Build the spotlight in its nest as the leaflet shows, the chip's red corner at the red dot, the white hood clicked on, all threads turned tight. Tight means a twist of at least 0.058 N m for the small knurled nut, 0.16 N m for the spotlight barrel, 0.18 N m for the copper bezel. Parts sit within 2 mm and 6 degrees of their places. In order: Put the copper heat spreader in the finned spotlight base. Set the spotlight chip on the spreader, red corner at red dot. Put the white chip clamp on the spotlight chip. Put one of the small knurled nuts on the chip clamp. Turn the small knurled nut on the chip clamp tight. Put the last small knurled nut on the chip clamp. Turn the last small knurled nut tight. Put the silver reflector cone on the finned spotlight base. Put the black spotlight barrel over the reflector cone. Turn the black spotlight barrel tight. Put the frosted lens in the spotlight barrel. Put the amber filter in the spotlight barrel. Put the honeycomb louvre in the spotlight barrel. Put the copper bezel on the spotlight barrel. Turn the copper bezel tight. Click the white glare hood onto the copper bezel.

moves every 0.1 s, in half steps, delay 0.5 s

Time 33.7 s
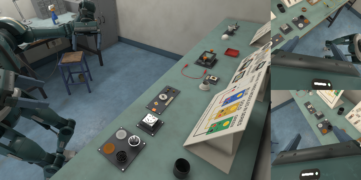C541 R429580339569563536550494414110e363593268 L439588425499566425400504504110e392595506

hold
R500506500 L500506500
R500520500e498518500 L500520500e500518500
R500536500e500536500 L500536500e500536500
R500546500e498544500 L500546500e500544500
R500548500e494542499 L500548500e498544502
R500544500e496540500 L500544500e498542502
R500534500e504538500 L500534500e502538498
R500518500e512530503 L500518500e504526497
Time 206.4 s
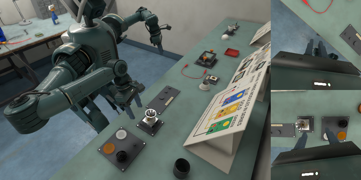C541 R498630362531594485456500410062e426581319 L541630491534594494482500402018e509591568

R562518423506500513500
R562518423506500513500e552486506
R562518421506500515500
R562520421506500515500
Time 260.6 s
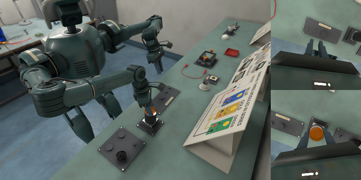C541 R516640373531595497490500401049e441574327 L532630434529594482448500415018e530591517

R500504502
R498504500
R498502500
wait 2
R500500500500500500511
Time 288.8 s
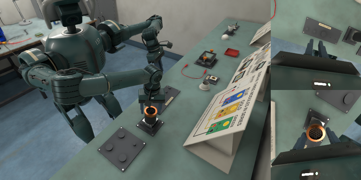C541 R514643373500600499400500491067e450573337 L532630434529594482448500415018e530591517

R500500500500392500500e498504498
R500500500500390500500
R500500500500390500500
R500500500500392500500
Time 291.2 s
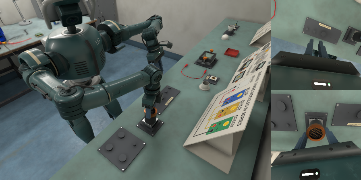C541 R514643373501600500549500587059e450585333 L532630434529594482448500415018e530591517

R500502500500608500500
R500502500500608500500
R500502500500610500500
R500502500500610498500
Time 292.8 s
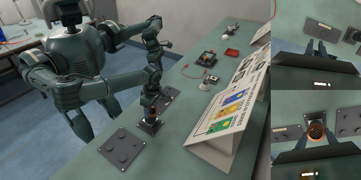C541 R514643373501600499436500423059e450577335 L532630434529594482448500415018e530591517

R500502500500564500500
R500502500500522500500
hold
hold
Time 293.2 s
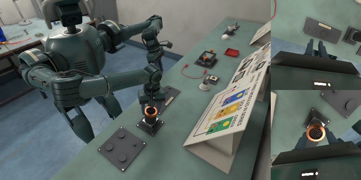C541 R514643373501600499400501496059e450574336 L532630434529594482448500415018e530591517

R500502500500452500510
R500502500500406500508
R500502500500390500500
R500498500500390500500
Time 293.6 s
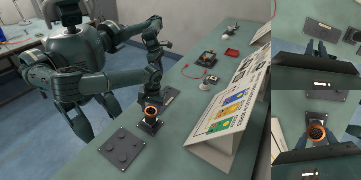C541 R514643373500600499406501534059e450572338 L532630434529594482448500415018e530591517

R500498500500390500500
R500500500500390500500
R500500500500390500500
R500500500500392500500
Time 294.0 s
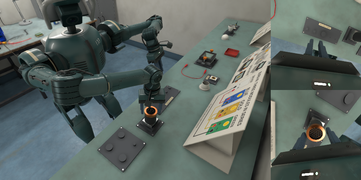C541 R514644373500600499400500490067e450573337 L532630434529594482448500415018e530591517

R502500498500392500500e500508498
R500500500500390500500
R500500502500390500500
R500500500500390500500
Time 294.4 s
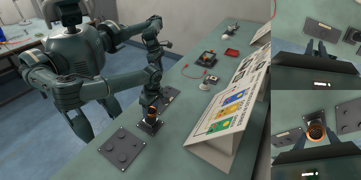C541 R514643373501600499441500420067e450577335 L532630434529594482448500415018e530591517

R500500500500392500500
R500500500500392500500
R500500500500390500500
R500500500500390500500
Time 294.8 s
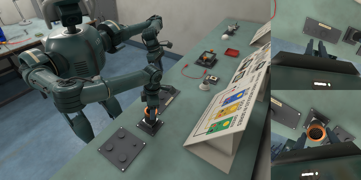C541 R514643373501600499519499402067e450579335 L532630434529594482448500415018e530591517

R500500500500390500500e500500500
R500500500500390500500
R500500500500392500500
R500500500500392502500
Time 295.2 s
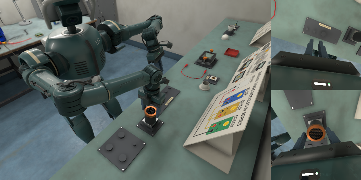C541 R514643373501600500585499448067e450582334 L532630434529594482448500415018e530591517

R500500500500390500500
R502500502500390500500
R500500500500390500500
R500500500500406500486
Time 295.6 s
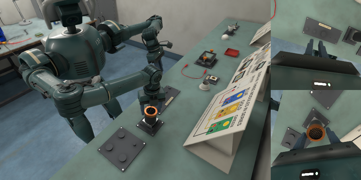C541 R514643373501600500596499529067e450583334 L532630434529594482448500415018e530591517

R500500500500484500500
R500500500500566500500
R500500500500602500500
R500502500500608500500
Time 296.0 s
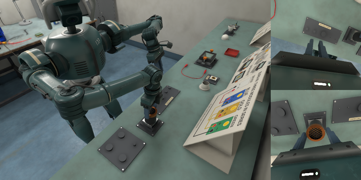C541 R514643373500600500543500590067e450585334 L532630434529594482448500415018e530591517

R500502500500610500493e500486502
R500502502500610500500
R500502502500610500500
R500502502500610500504
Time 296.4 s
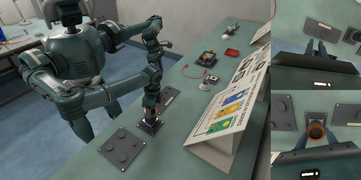C541 R514643373501600500549500587059e450585333 L532630434529594482448500415018e530591517

R500502502500608500500
R500502502500608500500
R500502500500610500500
R502502500500610500500
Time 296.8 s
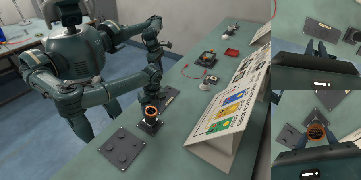C541 R514643373501600500597499523059e450583334 L532630434529594482448500415018e530591517

R502502500500610500500
R502502500500610500500
R502502500500610498500
R500502500500610498500e498484502
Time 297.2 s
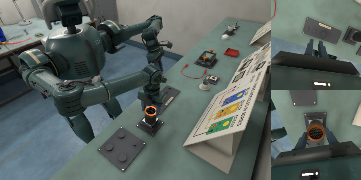C541 R514643373501600499583499444059e450582334 L532630434529594482448500415018e530591517

R500502500502608500500
R502502500502608500500
R502502500500610500500
R502502500500610498500
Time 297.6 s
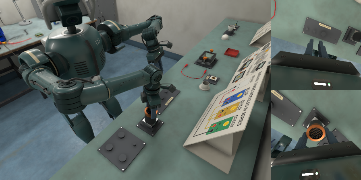C541 R514643373501600499513499401059e450580335 L532630434529594482448500415018e530591517

R502502500500610498500
R502502500500610500500
R500502498500610498500
R500502498500602498500e499480506
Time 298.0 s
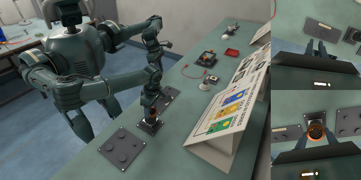C541 R514643373500600499436500423059e450577335 L532630434529594482448500415018e530591517

R500502498500562500500
R500502500500522500500
hold
hold
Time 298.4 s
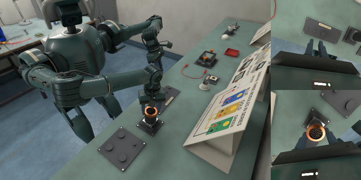C541 R514643373500600499400500496059e450575336 L532630434529594482448500415018e530591517

R500502500500452500510
R500502500500406500508
R500502498500390498500
R500498498500390498500
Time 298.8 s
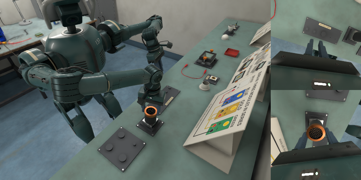C541 R514643373500600500406500534059e450572337 L532630434529594482448500415018e530591517

R500500500500392500500
R502500502500390500500
R500500500498390500500
R500500500498392500500
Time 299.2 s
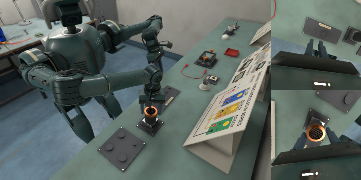C541 R514644373500600500401500490067e451574337 L532630434529594482448500415018e530591517

R500500500500392500500
R500500500500390500500
R500500498500390500500
R500500500500390500500
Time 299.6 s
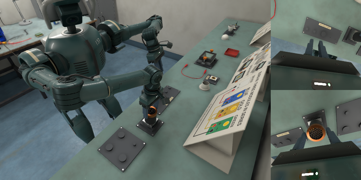C541 R514644373501600500441500419067e450577335 L532630434529594482448500415018e530591517

R500500500500392500500e502504500
R500500500500392500500
R500500500500390500500
R500500500500390502500
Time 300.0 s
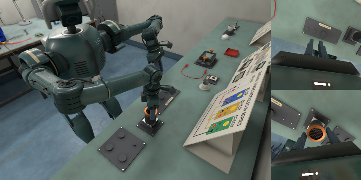C541 R514644373501600499520499402067e450580334 L532630434529594482448500415018e530591517

R500500502500390500500
R500500502500390500500
R500500500500392500500
R502500500500392500500
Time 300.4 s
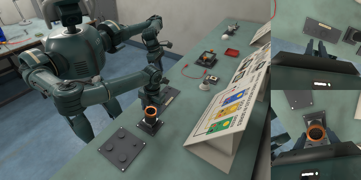C541 R514644373501600500586499448067e450581334 L532630434529594482448500415018e530591517

R500500500500390500500
R500500500500390500500
R500500500500392500500
R500500500500406500486
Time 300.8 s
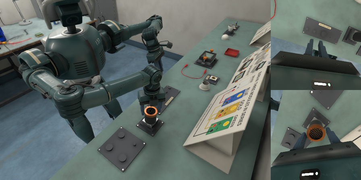C541 R514644373501600500596499529067e450584334 L532630434529594482448500415018e530591517

R500500500498482500500e502494502
R500500500498566500500
R500500502500602500500
R500500500502610500500
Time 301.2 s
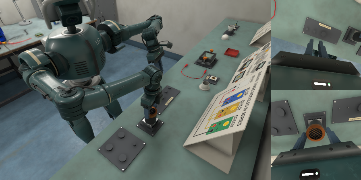C541 R514644373501600500543499590067e450586333 L532630434529594482448500415018e530591517

R500500502502610500493
R500500502500610500500
R500500502500608500500e500488502
R500502502500608500504
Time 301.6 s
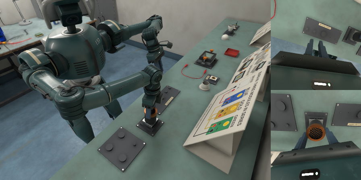C541 R514644373501600499549500587059e450585334 L532630434529594482448500415018e530590517

R500502502500610498500
R500502502500612498500
R502502500502612500500
R502502500502606500500
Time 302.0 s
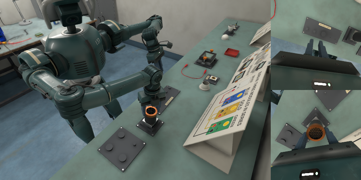C541 R514644373501600499597500523059e450584334 L532630434529594482448500415018e530590517

R500500500498462500500
hold
R500500500500454500500
hold
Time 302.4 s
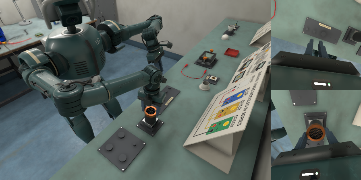C541 R514644373501600499583499444059e450582334 L532630434529594482448500415018e530591517

hold
R500500500500518500500
R500500500500538500500
R500500500500546500500
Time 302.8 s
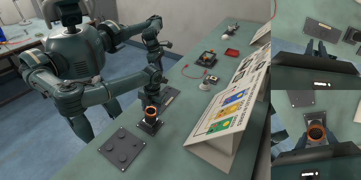C541 R514644373501600499585499448059e450582334 L532630434529594482448500415018e530591517

R500500500500544500500
R500500500500530500500
hold
hold
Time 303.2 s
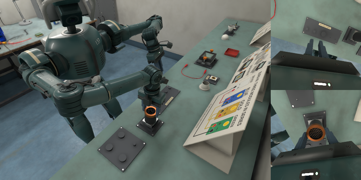C541 R514644373501600499581499441059e450582334 L532630434529594482448500415018e530591517

R500500500500502500510
hold
hold
hold
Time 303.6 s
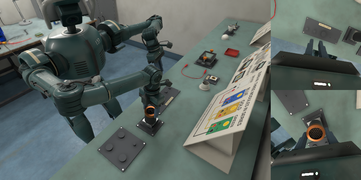C541 R514644373501600499564499423059e450582334 L532630434529594482448500415018e530591517

hold
hold
R500482500
R496462498500502500500
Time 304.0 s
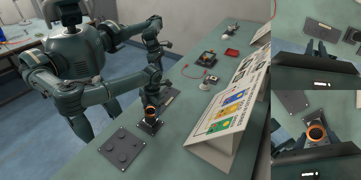C541 R514644373501600499564499423069e450582334 L532630434529594482448500415018e530591517

R483456490500510498500
R466462480502518496500 L502500500500500500540
R455468472503526494500 L518504502500498500540
R449474470505532495500 L540510505500496500540
R448480467505534495500e437480458 L566516508500492500533
R446486465503534494500 L587520511498490498500
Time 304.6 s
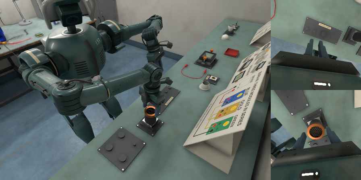C541 R514640373501600499563499422069e450580334 L532630434529594482448500415018e530591517

R446488465503534494500 L597520512498490498500
R446488465503534492500 L601518512500488498500
R446490465503534492500 L603516511500486498500
R446492465501534494500 L603518511499488496500
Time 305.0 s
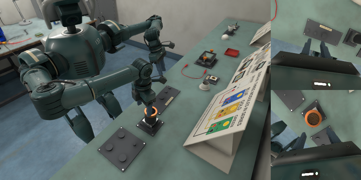C541 R505632367505600501547498412069e439576325 L536631435529594483449500414036e529591518

R446494465501536494500 L603520511499488496500
R444494465501536494500 L603520513498486498500
R444496463499534494500 L601524510500486498500
R444496463499534494500 L598528510500488496500
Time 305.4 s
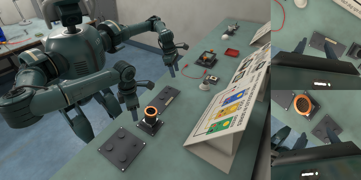C541 R493629360511599501523499403069e424573317 L557636437531594485457500410060e528593520

R444496463499534492500 L582536508499490496500e516506472
R444498463499534492500 L564540508499490496500e513504475
R444500463497534494500 L540534505499492496500
R444500463497534496500 L518526500500494498500
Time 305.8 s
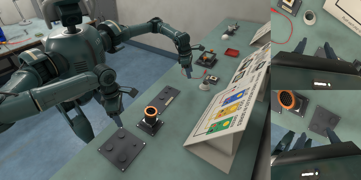C541 R481628352517598499495499400069e408573312 L579640440534593487466500406060e531594516

R444500463497534494500 L504516499500496500500
R444504463497534494500
R444506463495534493500 L500500500
R446508463495534495500
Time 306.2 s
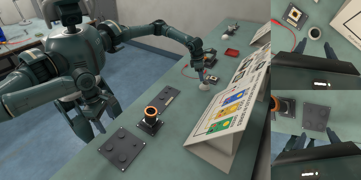C541 R468627343523597493470500405069e391575310 L598648442537593490474500403060e534596510

R459512473495530495500
R472514482496522498500
R487508490498512500500
hold
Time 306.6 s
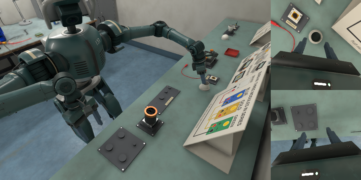C541 R456627335525596484446500416069e375580311 L600651442537592491477500403060e535597508

hold
L513510496
L525518493
L525526493
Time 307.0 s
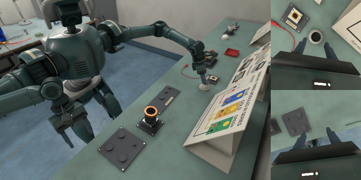C541 R447630329524594475428500430069e364584314 L600651442537592491477500403060e535597508

L519528496
L510528499
L502530498
L500528500
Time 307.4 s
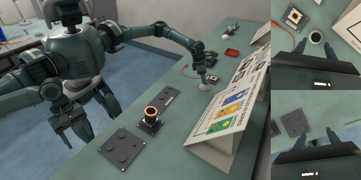C541 R446630329523594475427500431069e364584314 L601652442537592491477500403060e535597507

L500524500
L500514500
L500504500
hold
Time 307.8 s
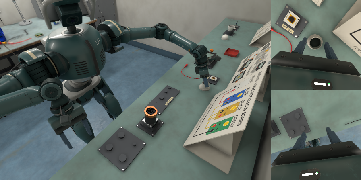C541 R446630329523594475427499431069e364584314 L605658441537592491477500403060e537599504

L500500500498500500478
hold
L500500500500500500500
hold
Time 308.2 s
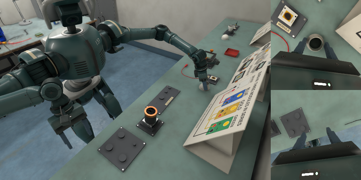C541 R446630329523594475427499431069e364584314 L605663441537592491477500403060e537601503

hold
hold
L498480500500500500493
L493458495
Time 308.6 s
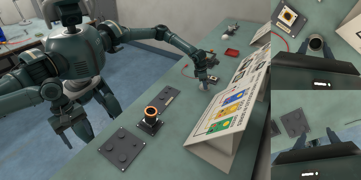C541 R446630329523594475427499431069e364584314 L605663441537592490477499403045e537601504

L470444482500504500500
L447440469500510500500
L430444461500514500500
L419452456500518500500
L414462449500522500500
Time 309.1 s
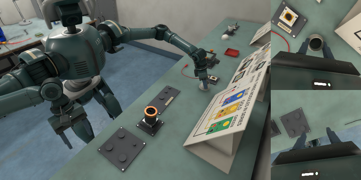C541 R446630329523594475427499431069e364584314 L605660441538592491477500403044e536600504

L412468449500524502500
L410472449500524502500e505486491
Re500492502 L410474447502524500500
L408476446502524500500
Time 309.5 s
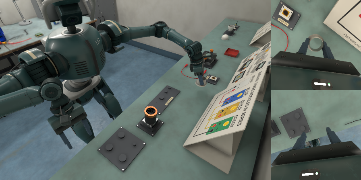C541 R446630329523594475427499431069e364584314 L592648434537592487469500405044e536597507

R500500500 L408480446500524502500
L408482448500526502500
L408484448500526500500
L410484447500524500500
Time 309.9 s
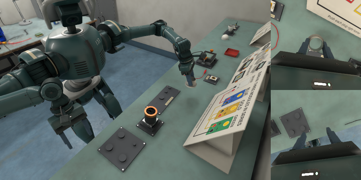C541 R446630329523594475427499431069e364584314 L573641422534592481453500412044e536595507

L410486447500524502500
L408490448500524502500e515492441
L408492448500524500500e512490435
L408492448500524500500e509492427
